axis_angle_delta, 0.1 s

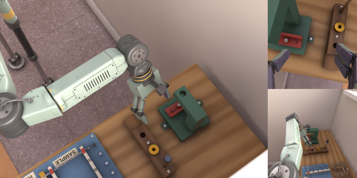R 784 172 97, 44 -8 -89, -9 -100 4, 100. Camera 981 -176 1218, -24 29 -93, 77 64 0

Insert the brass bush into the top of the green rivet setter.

position: 1.3 -3.4 0.3; rotation: 0.04 0.90 0.44 9.1
